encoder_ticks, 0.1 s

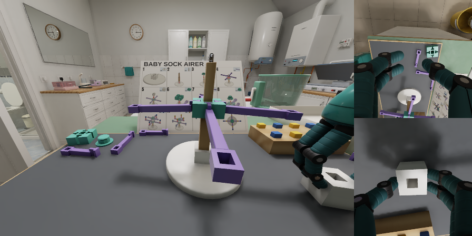R joints 77 82 -70 131 87 -79 -12, 348 -258 55, 0 -1 -100, 19 98 -1, 40, tips 0 -30 145, 12 27 146, -12 27 146. L joints 118 91 -83 95 -67 104 31, 430 379 312, 0 0 -100, 100 0 0, 28, tips 0 23 145, 12 -22 147, -12 -22 146. Torso joints 469. Base. Head 0 20. Camera 201 0 210, 94 0 -34, 0 -100 0
2918,2980,1247,3539,3035,1146,1916,40,0,-30,145,12,27,146,-12,27,146,3391,3080,1103,3127,1280,3235,2404,28,0,23,145,12,-22,147,-12,-22,146,469,0,0,2048,2048,2277

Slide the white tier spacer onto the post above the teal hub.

2918,2980,1248,3539,3035,1146,1916,24,0,-5,136,12,9,141,-12,9,141,3391,3080,1103,3127,1280,3235,2404,27,0,22,145,12,-22,147,-12,-22,146,469,0,0,2048,2048,2277
